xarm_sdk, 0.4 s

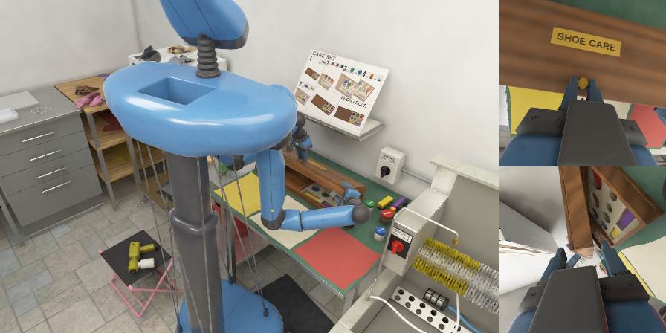R 395 -371 1005, 78 56 -28, -41 12 -91, 68. L 506 -135 1041, 27 -9 -96, -27 -96 1, 21. Base. Camera -844 -687 1949, 70 44 -56, 53 -85 0
right.set_servo_cartesian([395.2, -370.9, 1005.0, -107.2, 18.7, -60.2])
right.set_gripper_position(611)
left.set_servo_cartesian([506.1, -135.1, 1040.6, 179.5, -16.5, -15.8])
left.set_gripper_position(194)
base.move(0.0, 0.0, 0.0)

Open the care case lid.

right.set_servo_cartesian([404.3, -370.7, 1000.4, -107.2, 18.6, -60.2])
left.set_servo_cartesian([505.9, -133.8, 1042.3, 179.6, -16.6, -15.7])
left.set_gripper_position(151)
base.move(0.1, 0.0, 0.0)
